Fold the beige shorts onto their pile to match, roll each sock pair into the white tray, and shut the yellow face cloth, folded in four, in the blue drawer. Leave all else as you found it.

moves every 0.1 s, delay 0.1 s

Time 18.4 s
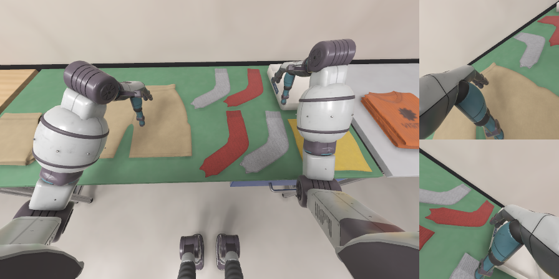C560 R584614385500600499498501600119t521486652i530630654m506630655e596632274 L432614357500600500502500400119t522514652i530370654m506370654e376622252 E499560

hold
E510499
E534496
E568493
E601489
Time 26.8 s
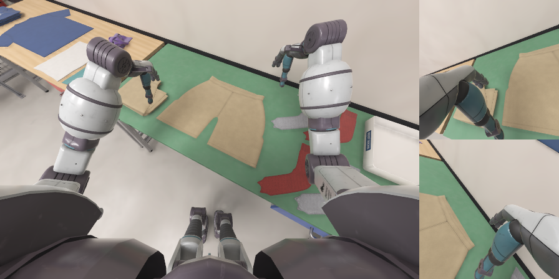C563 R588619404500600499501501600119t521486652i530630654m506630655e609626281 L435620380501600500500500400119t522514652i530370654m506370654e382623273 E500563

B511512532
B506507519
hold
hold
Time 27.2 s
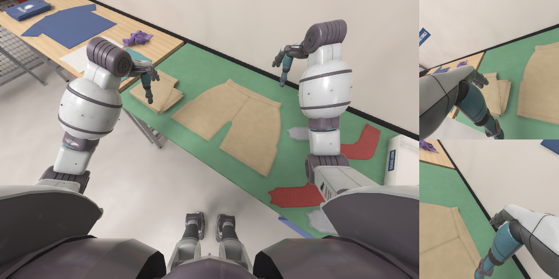C563 R588619403500600499501501600119t521486652i530630654m506630655e607626284 L435620380501600500500500400119t522514652i530370654m506370654e380623271 E500563

hold
hold
hold
hold
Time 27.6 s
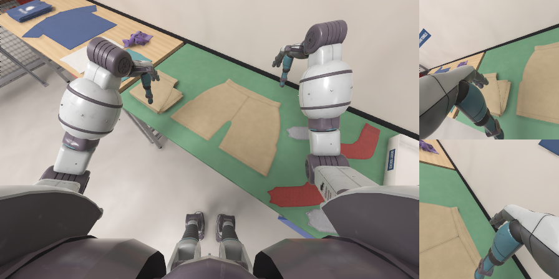C563 R588619404500600500501500600119t521486652i530630654m506630655e606626285 L435619380500600500500500400119t522514652i530370654m506370654e379623272 E500563

hold
hold
hold
hold
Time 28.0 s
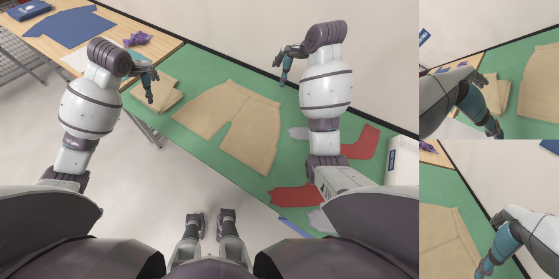C563 R588619404500600500501500600119t521486652i530630654m506630655e606626285 L435619380500600500500500400119t522514652i530370654m506370654e379623272 E500563

R497503503500499500500t500501500i500499500m500499500 L501503500500503500500t500499500i500501500m500501500
R494505505500497500500t500504501i500496501m500495500 L502505500500507500500t500496501i500504501m500505500
R493507506500496500500t500508501i500493501m500492500 L502507500500509500500t500493501i500507501m500508500
R492507507500496500500t500510501i500491501m500490500 L502507500500510500500t500490501i500509501m500510500
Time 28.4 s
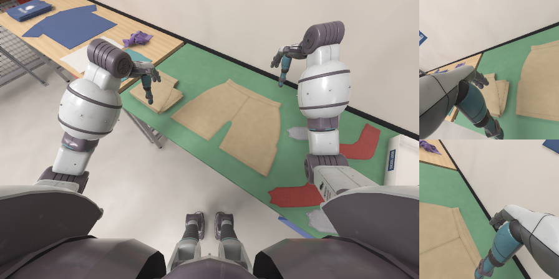C563 R586620405500600499498501600117t521489653i530627654m506627654e606626286 L436621380500600500493500400117t522511653i530373654m506373654e378623271 E500563

R492508508500495500500t500510500i500490500m500490500 L503508500500510500500t500489500i500510500m500511500
R491509509500495500500t500510500i500490500m500489500 L504509500500511499500t500489500i500510500m500511500
R491510509500495500500t500510500i500490500m500489500 L504510500500512499500t499490500i500510500m500511500
R489510509501494500500t500511500i500490500m500489500 L503511500500513500500t500490500i500510500m500510500
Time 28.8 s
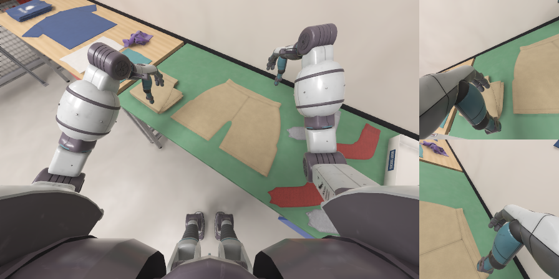C563 R583624408500600499491501600090t522503653i530613655m506613654e604626287 L437624380500600500478500402090t522497653i530387655m506387654e376622270 E500563

R489510509501494500500t500511500i500490500m500489500 L504510500500514500500t500489500i500511500m500510500
R489511510500494500500t500511500i500490500m500489500 L504511500500514499500t500489500i500510500m500511500
R489512510500494500500t500510500i500489500m500489500 L504511500500514499500t500490500i500510500m500511500
R488512511500493501500t500509500i500489500m500490500 L505512500500515499500t500491500i500510500m500511500
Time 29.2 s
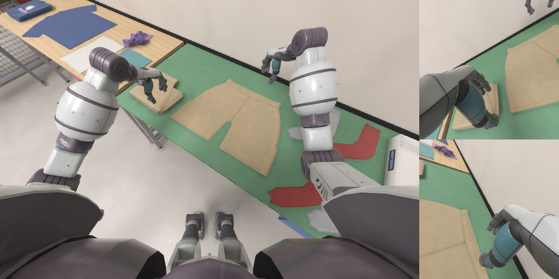C563 R578628412500600499482501598063t522516653i530600655m506599655e603626289 L439629380500600500459500409063t521484653i530400655m506401655e374620268 E500563

R488512511501493500500t500509500i500495500m500495500 L505512500500516499500t500491500i500505500m500505500
R488511512501493500500t500502500i500495500m500495500 L505513499500516500500t500498500i500505500m500505500
R487513512500493500500t500502500m500497500 L504513500500516500500t500498500
R487513512500493501500m500499500 L505513500500516499500i500503500m500501500
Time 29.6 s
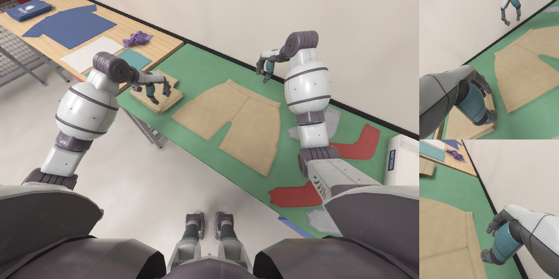C563 R573633417500600499472501596046t522524653i530591655m506590655e600625292 L441634380499600500439500421047t521476653i530409655m506410654e372619268 E500563

R486514512500492501500t500510498i500492498m500497499 L505513500500517499500t501489498i500508498m500503499
R486513512501492500500t500502500i500500499m500499500 L505513500500517499500t500498500i500501500m499500500
R487513513501492500500i500502500 L505513500500517500500m500500501
R486514512500492500500m500501501 L506514500500518500500m500499501
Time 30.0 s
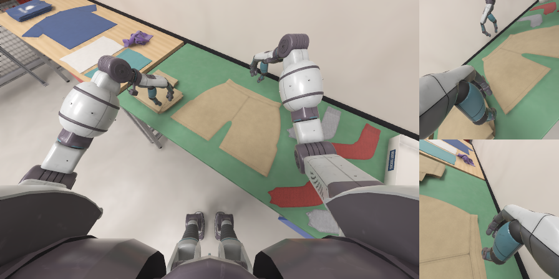C563 R567639422500600500462501592038t522529653i530587654m506588654e597624295 L443639380500600500422500438038t522471653i530413654m505411654e372617270 E500563

R486514513500492500500m500501500 L506514500500518500500
R486513513501493500500 L506513500500518499500
R487514513501493500500 L505514500499517499500
R486514512501492500500 L505514500499517500500
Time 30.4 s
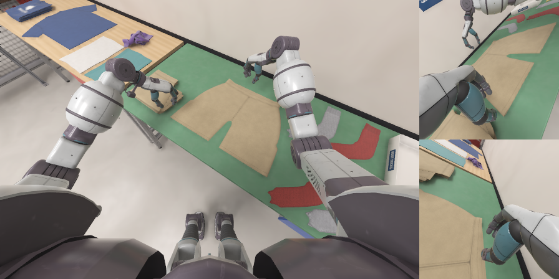C563 R562645428500600499452501588042t521527653i530589654m506589654e594622300 L445645380500600501408501460042t521473653i530411655m506411655e373617274 E500563

R486513513500492500500 L505513500500518500500
R486514512500492500500 L505513500500518500500
R487513513501493501500 L506514500500517500500
R487513512501493501500 L506512501500516500500
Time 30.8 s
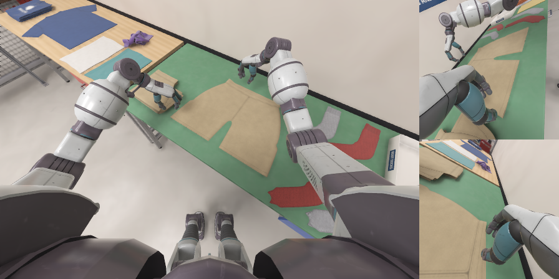C563 R556651433501600499442501581042t521527653i530589654m506589654e590619305 L448651380500600500401501485042t521473653i530411655m506411655e376616279 E500563

R487513512500493500500 L505513499499516500500
R487512512500493500500 L505512500500516500500
R488512511500493500500 L505513500500516500500
R488512511501493500500 L504512501500516501500
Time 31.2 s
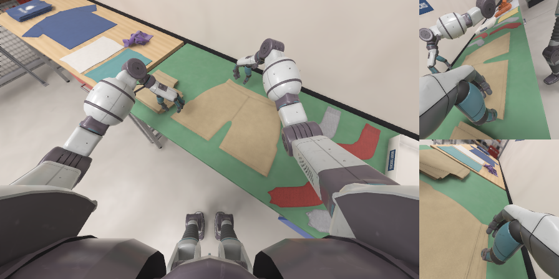C563 R551656438500600499434500575042t521527653i530589654m506589654e585615311 L450656379501600500400501509042t521473653i530411655m506411655e380616284 E500563

R488511511501493500500 L505511500500515501500
R489511510500494500500 L505511500500514500500
R489511509500494500500 L504510500499513500500
R489510509501494500500 L504510500499513500500
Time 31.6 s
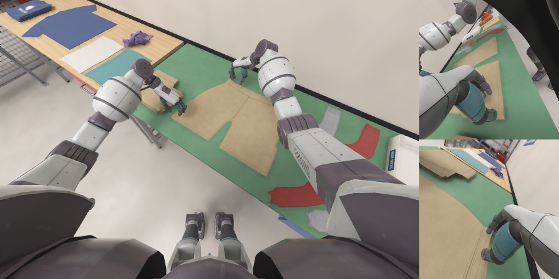C563 R546661442500600499427500568042t521527653i530589654m506589654e580611316 L452661380501600500405500530042t521473653i530411655m506411655e384615290 E500563

R491510509501495500500 L505510500500513500500
R491508509500495500500 L504509500500512500500
R491508508500495500500 L503508500500511501500
R492507508500496500500 L503507500500510501500
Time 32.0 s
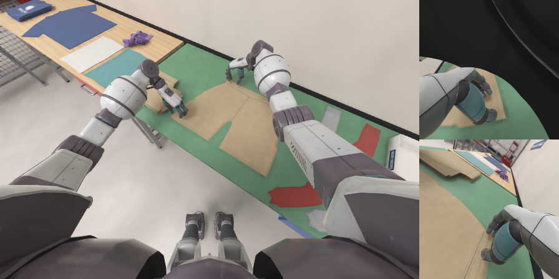C563 R542665446500600500421500562042t521527653i530589654m506589654e575606321 L453665379501600500412501547042t521473653i530411655m506411655e388615295 E500563

R493508506500496500500 L503508499500509500500
R494505506501496500500 L503506500500507500500
R497503503 L501503500500505500500
hold
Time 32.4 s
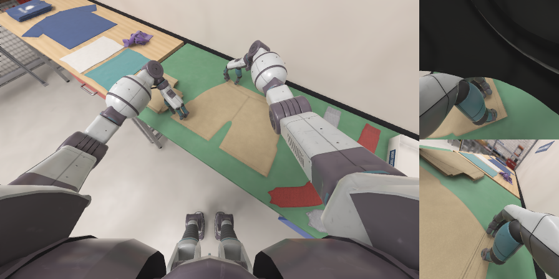C563 R539668449500600500418500557042t521527653i530589654m506589654e571601326 L455668379500600500418500557042t521473653i530411655m506411655e391614298 E500563

L500500500
hold
hold
R500502501 L500502500
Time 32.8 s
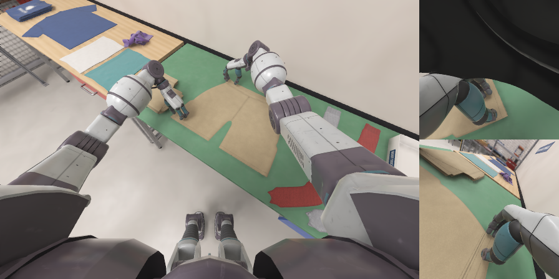C563 R539668449500600500418500557042t521527653i530589654m506589654e570600326 L454668380500600500418500558042t521473653i530411655m506411655e391614298 E500563

R500503501 L500504500
R500504500 L500505500
R500505500 L500505500
R500506500 L500506500
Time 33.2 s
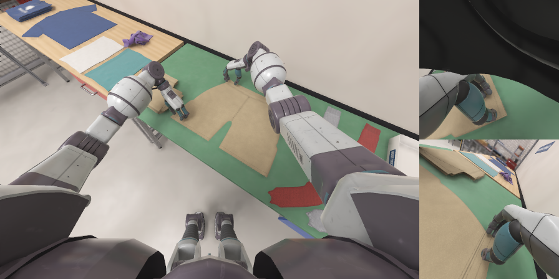C563 R539669449500600500418500557042t521527653i530589654m506589654e570600327 L454669379501600500418500558042t521473653i530411655m506411655e392614298 E500563

R500506500 L500506500
R500505500 L500505500
R500504500 L500504500
R500502500 L500503500
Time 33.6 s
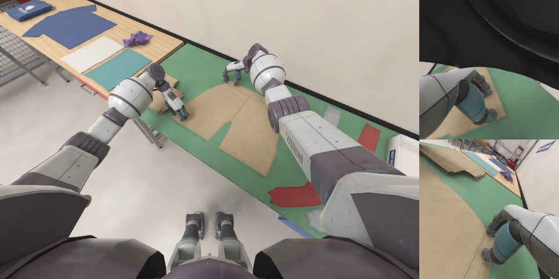C563 R539671449500600500418500557042t521527653i530589654m506589654e569600327 L455671379501600500418501558042t522474653i530411655m506411655e392615298 E500563

hold
Li500499500
Lm500499500
Lt500499500
R500502501
hold
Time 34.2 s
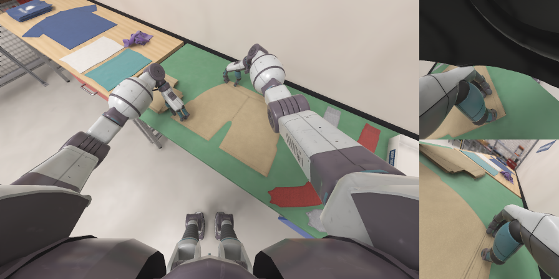C563 R539672449500600500418500557042t521527653i530589654m506589654e569600327 L455671380500600500418500558042t522474653i530411655m506411654e392615298 E500563

R500502500
Li500499499
hold
R500502501
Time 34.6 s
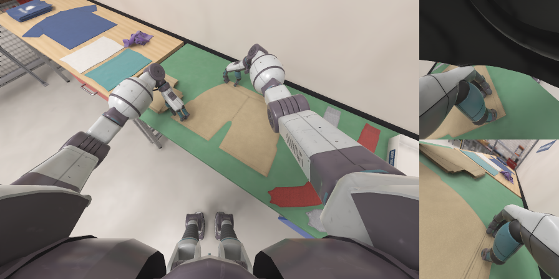C563 R539672449500600500418500557042t521527653i530589654m506589654e569600327 L455671380500600500418500558042t521474653i530411654m506411654e392615298 E500563

hold
Li500500501
Rt500502500i500499500m500499500 Lt500498500i500499501m500501500
Rt500501500 Lt500496500i500503500m500504500
Rt501513498i500493499m500497499 Lt500494499m500501499
Rt502525494i500485497m500492498 Lt501482496i500511498m500505499
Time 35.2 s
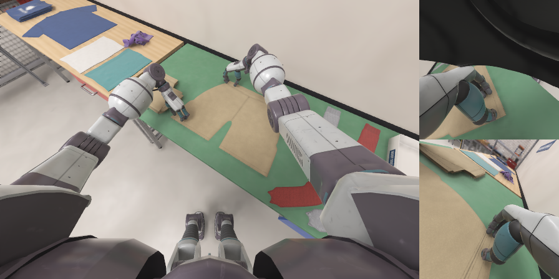C563 R539672449500600500418500557041t521527653i530589654m506589654e569599328 L455671380500600500418500558041t521473653i530411655m506412654e392615298 E500563

Rt503533490i500479494m500489497 Lt503471492i500518496m500509498
R500501501500500500500t502523493i500485496m500491498 Lt503474492i500517495m500510498
Ri500491498m500494500 Lt502482494i500514496m500509498
Rt501507498 Lt501492498m500506499
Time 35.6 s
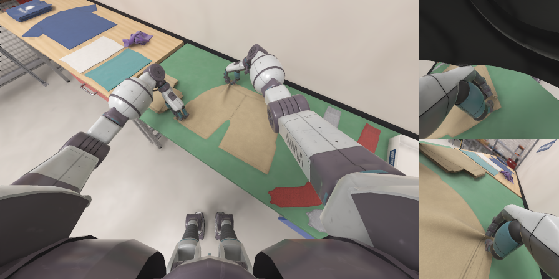C563 R539672449500600500418500557004t523552648i530574651m506578651e569600327 L455672379500600500418500558003t524447647i530427651m506421652e392615298 E500563

Rt501511496i499489497m500495499 Lt501490497i500510498m500505499
Rt501515495i499487496m500494498 Lt501487495i499513496m501506499
Rt501516494i500486495m500493498 Lt501486494i499514495m501506499
Rt502518493i500484494m500493498 Lt501484494i500515495m500506499
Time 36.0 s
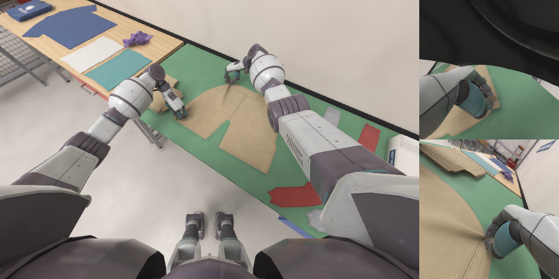C563 R539672449500600500418500557002t523552649i529574652m506574652e569599327 L455672380501600500418500558000t524446648i530427652m506427651e392615298 E500563

Rt502519492i500483494 Lt502483494i500516495m500505499
Ri499482494m501493498 Lt502482493i500517494m500505499
Rt502520492 Lt502481492i499518493m500506498
Ri499481493m501493497 Li500519493m500507498
Rt502521491i500481493m500492497 Lt502480491i500520493
Rt502522490i500480492
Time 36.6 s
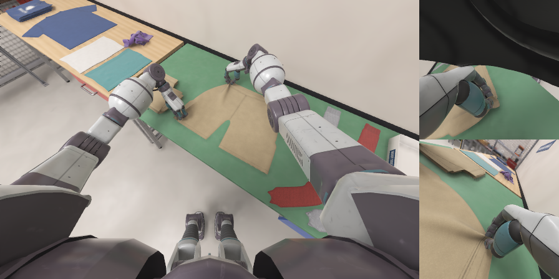C563 R539672449500600500418500557001t523552650i529574654m506572652e569599328 L455672380501600500418500558000t523446649i530427653m506431652e392615298 E500563

Li499520492m501506497
Lt502478490
Li499520492
L499501500m500506498
R500500500 L499498500
R500497500i499480492 L500494500
R500495500 L500489500t501477490i498521492m500507497
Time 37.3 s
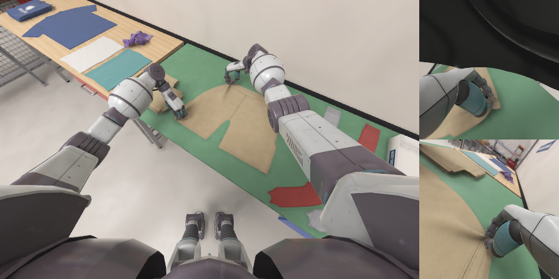C563 R539672449500600500418500557000t523552650i530574654m506572653e569600327 L455671379500600500418500558000t524446650i531428654m506432652e392615298 E500563

R501493500 L501486500
R501492499m500492497 L501486499i499521491
R501492499 L502486498500500501500t503476489i501522491m501507497
R501492499t502523490i500479492 L503485497
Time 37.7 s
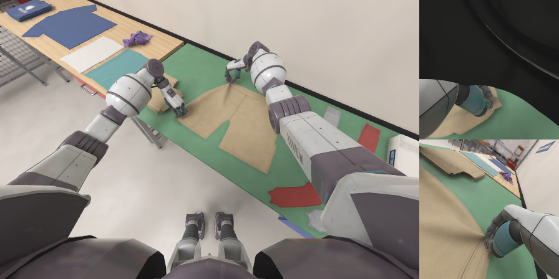C563 R539669449500600500418500557000t523552650i529573654m506571653e570600327 L455665379500600500418500558000t523446650i529428654m506433652e391614298 E500563

R502491499 L504483497
R503491498500500501500 L504483497
R504491498t501524490m501492497 L505482496500500501500
R504490497501500501500i498479492 L507481495
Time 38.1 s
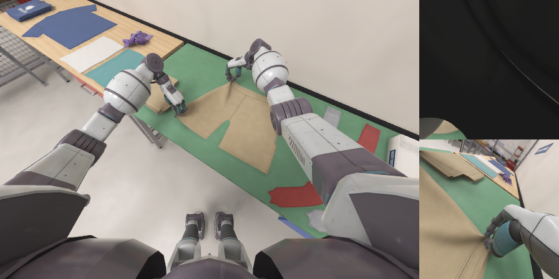C563 R540665448499600501418499557000t524552650i531573654m505571653e572601325 L457658378499600500418499558000t525446650i531429655m507434652e390612299 E500563

R504488497501500501500 L508480494501500501500
R505489496t501525489i498478491m501491496 L509480493501499501500
R506489496500500501500i499477491 L511479493501500501500e494492503
R507489496501500502500 L513478492501500501500e491486507
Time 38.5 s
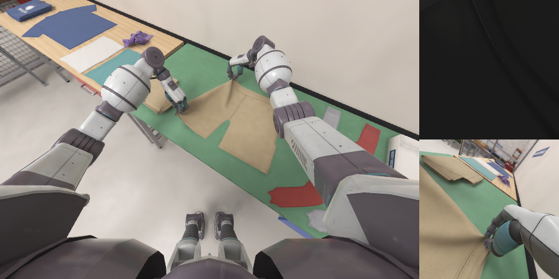C563 R542660447498600502418498557000t524552651i530573655m506570653e575604323 L460650376497600502418497557000t525446650i531429655m507434652e389611299 E500563

R508489496501500502500m500491496 L514478491501500502500e493487507
R509489495501500502500t501526488m500490496 L516479489
R509488494501500502500 L518479488501500502500
R510489493501500502500t501527488 L519480487501500502500
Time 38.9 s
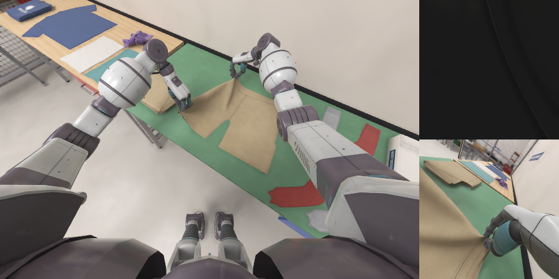C563 R545655445496600504418495557000t525551651i533572655m505569653e579606321 L466640372495600504418494557000t525446650i532429655m507434652e387607302 E500563

R511489493501500502500 L521480487501500502500e500492508
R512489492501500503500 L523480486502500502500e496485511
R513489491502500503500i496477491 L524480484502500503500e499487511
R514490491502500503500i496477490 L526482482502500503500
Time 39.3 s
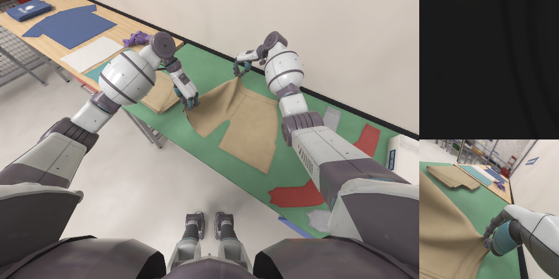C563 R549650442492600506419491557000t525551651i532572655m505569654e583609317 L475632366491599507419488557000t525446650i532429655m507434652e387604305 E500563

R515490491502500503500t501527488i498476490m501491496 L528483482502500503500
R515491490502500504500 L529484481502500503500
R517491490502500503500 L530485481502500503500
R516493490502500503500t502528487m501490495 L531487480502500504500e512489516
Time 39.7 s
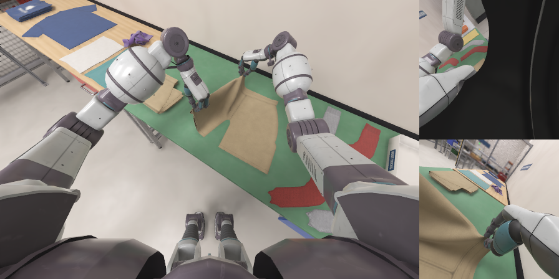C563 R555646438488599509419485557000t524551652i532572655m506569654e589612312 L487625358486598510419483557000t525446650i532429655m507434652e391602309 E500563

R517494490502500504500 L532489479502500504500e510484519
R518495489502499504500 L533489478502500504500
R518497488502499504500 L534493477502500503500
R518495489502500504500 L535493478503500503500
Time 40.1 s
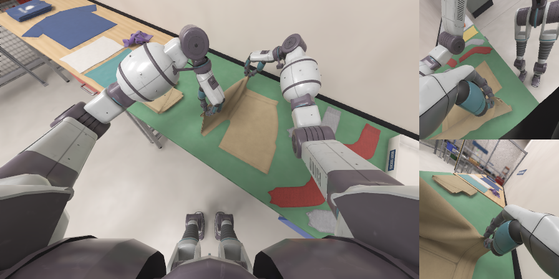C563 R562643433483598512420479556000t524551652i532572655m506569654e594615307 L500620350480597514421476556000t525446650i532429655m507434652e397598316 E500563

R518496488502500504500 L535495478503500504500e525492517
R518499488502500504500 L535498477503500504500e523484520
R518500488503500504500 L535499477503500504500e526488518
R519501489503500504500 L534502477503500504500
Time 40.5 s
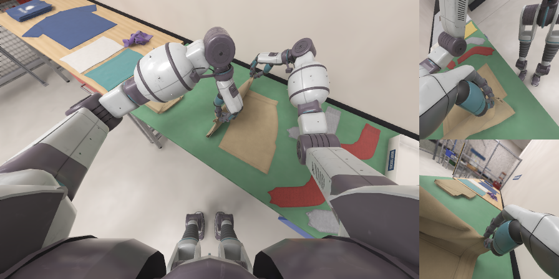C563 R569642429478596516421473555000t524552652i532572655m506569654e598618301 L514619341474595518422468554000t525446650i532429654m507434652e407595323 E500563

R518502488502500504500 L534504478502500504500
R518502489502500504500 L534505478503500503500
R517503489502500503500 L533506478503500503500e532494512
R517505490502500503500 L532508479503500503500e529485515
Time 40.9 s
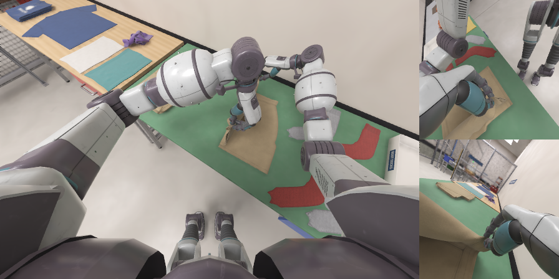C563 R577643424472594520423466554000t524552651i532572655m506569654e602621295 L528620331468592522424461553000t524446650i532429654m507434652e421595328 E500563

R516505490502500503500 L531509480503500503500e528479517
R516506490502500504500 L529512481502500503500e528480515
R515508490502500503500 L528514482502500503500e530489509
R514508491502500503500 L526515483502500503500
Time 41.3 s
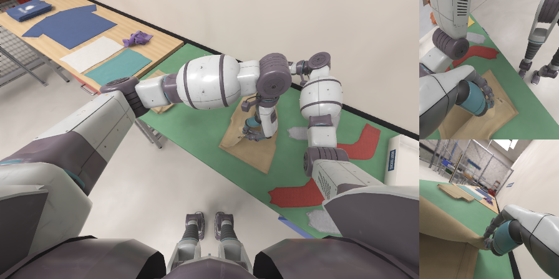C563 R583645420468592522425461553000t524552651i532572655m506569654e605624290 L541625323463589526427455551000t524446650i532429654m507434652e434587334 E500563

R512508492502500503500 L526516482502500502500
R512509492502500503500 L524518484502500502500
R511510493 L522517485502501502500
R511510494501500502500 L520518487501501502500
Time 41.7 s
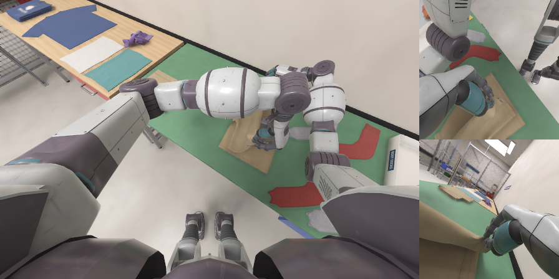C563 R588648416464590525426456552000t524552651i532572655m506569654e606626286 L551632317459587529429450550000t524446650i532429654m507434652e447589335 E500563

R510510494501500502500 L519519487501500502500
R509511494501500502500 L517520488502500501500
R508511495501500502500 L516519489502500501500
R508511496501500501500 L513519491501500501500
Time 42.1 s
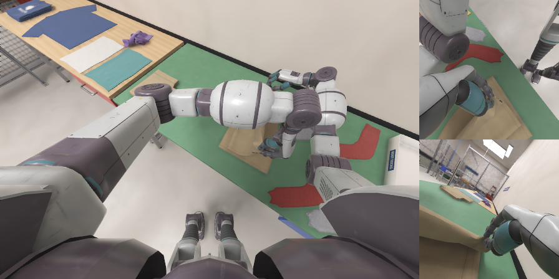C563 R592652414462589526427454551000t524552651i532572655m506569654e607627283 L558640312456585531431447549000t524446650i532429654m507434652e457592333 E500563

R506511496501500501500 L512520491501500501500
R505510497501500501500 L510520493
R505511497501500501500 L509520493501500501500
R504510498 L507519495e509514490
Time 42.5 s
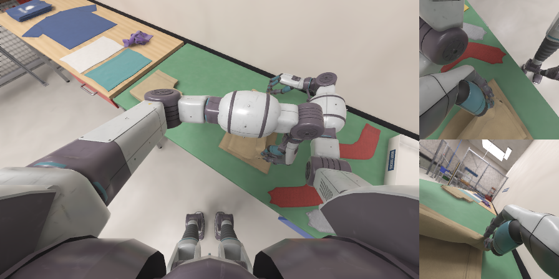C563 R595657412460587528428452550000t524552651i532572655m506569654e607628282 L563648309455583532432445548000t524446650i532429654m507434652e463595330 E500563

R503510498 L507518495e507516489
R503510498500500501500 L506518496
R503510498 L504517497501501500500
R502509499 L503516497
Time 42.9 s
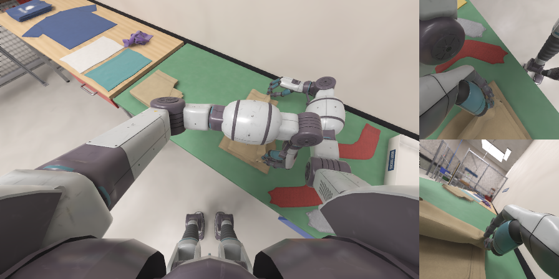C563 R596661411459587528429451550000t524552651i532572655m506569654e606628281 L566656307454583532432444547000t524446650i532429654m507434652e466600327 E500563

R501508500 L502516498
R501508500 L501515498500500500500
R500507500501500500500 L501513499
R500507500 L501512499e501508494
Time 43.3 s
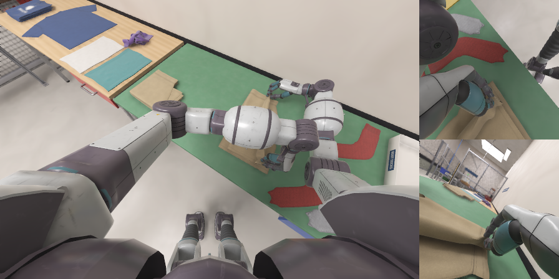C563 R597665411459587528429450550000t524552651i532572655m506569654e606629282 L567662306453582533433443547000t524446650i532429654m507434652e467603325 E500563

R500506500 L501511499e500512491
R501504500 L500507499e500510493
R500501500
hold
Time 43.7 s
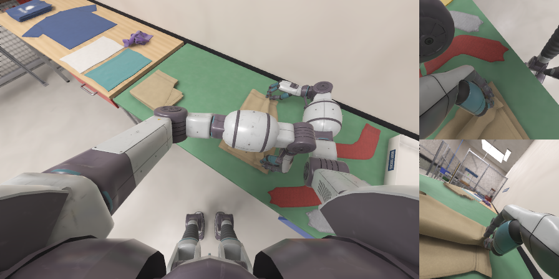C563 R597667411459587529429450549000t524552651i532572655m506569654e605629282 L567666306453582533433443547000t524446650i532429654m507435652e467607322 E500563

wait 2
Rt500518492i497484493m500497497 Lt500485493i498514494m500500499
Rt498494499i497504498m500512500 Lt498509501i498495499m499485502
Rt497472502i498519499m500522501 Lt497530503i498479500m499478502
Rt498467502i499523500 Lt498534503i499477500m499473502
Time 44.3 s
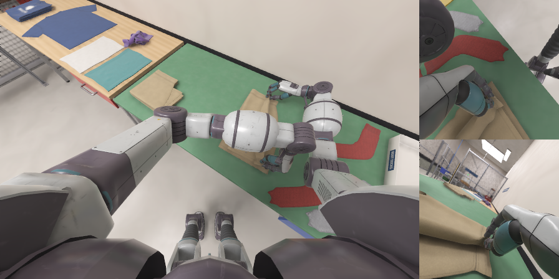C563 R597666411459587529429450549001t523552651i531573655m506572653e605629281 L567666306454582533433443547000t523447650i531428654m506431652e467607322 E500563

Rt499474502i500519501m500516501 Li500481501
Rt500490500i500508500m500508500 Lt500510500i500493500
Ri500502500 Lm500498500
hold
